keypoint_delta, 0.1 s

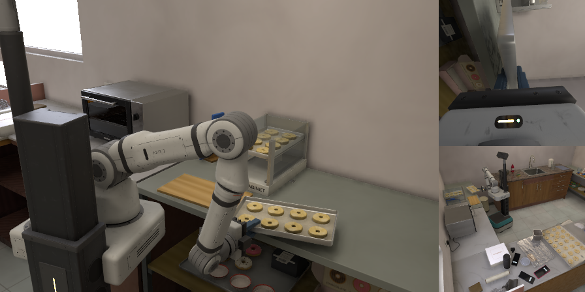R 123 667 1075, 69 0 73, -2 -100 1, 19. Base. Camera 719, 1 35 94, 100 -2 0

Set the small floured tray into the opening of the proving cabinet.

R500499500500477500500516500 B500500500
